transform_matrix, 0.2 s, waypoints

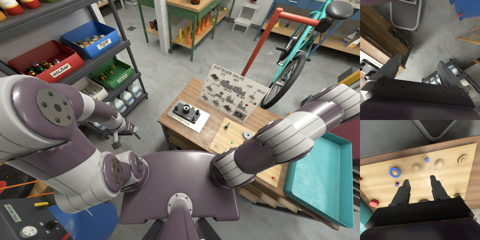R 179 -404 103, 1 1 -100, 56 83 1, 52. L 235 247 281, 0 0 -100, 0 100 0, 94. Base. Camera 6 -3 859, 48 -1 -88, -3 -100 0
right matrix: -0.828 0.561 0.005 0.179 0.561 0.828 0.012 -0.404 0.003 0.013 -1.000 0.103; gripper: 0.052
left matrix: -1.000 0.000 -0.001 0.235 0.000 1.000 -0.003 0.247 0.001 -0.003 -1.000 0.281; gripper: 0.094
base: 0.000 0.000 0.000

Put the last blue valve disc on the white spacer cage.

right matrix: -0.827 0.562 -0.003 0.140 0.562 0.827 0.002 -0.443 0.004 0.000 -1.000 0.092
left matrix: -1.000 0.000 0.000 0.235 0.000 1.000 0.000 0.247 0.000 0.000 -1.000 0.281
